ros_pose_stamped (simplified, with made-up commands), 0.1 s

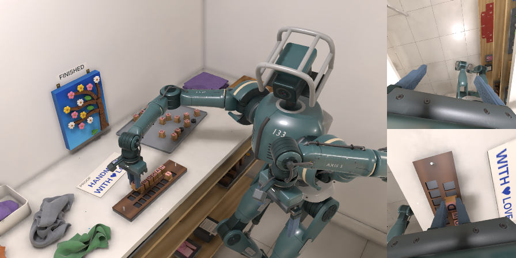R 559 -237 879, 0 0 -100, 41 -91 0, 21. L 369 348 1164, 0 0 -100, 0 -100 0, 110. Base. Camera 866 832 1927, -38 -71 -59, -88 48 -1
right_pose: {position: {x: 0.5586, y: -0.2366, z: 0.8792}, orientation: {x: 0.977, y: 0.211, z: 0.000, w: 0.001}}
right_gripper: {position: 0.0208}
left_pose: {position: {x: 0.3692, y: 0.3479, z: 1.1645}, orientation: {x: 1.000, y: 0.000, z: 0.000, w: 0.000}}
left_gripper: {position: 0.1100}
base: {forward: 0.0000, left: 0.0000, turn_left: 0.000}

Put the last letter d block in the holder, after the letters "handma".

right_pose: {position: {x: 0.5589, y: -0.2361, z: 0.8686}, orientation: {x: 0.977, y: 0.215, z: 0.000, w: 0.001}}
right_gripper: {position: 0.0109}
base: {forward: -0.0002, left: 0.0000, turn_left: 0.000}
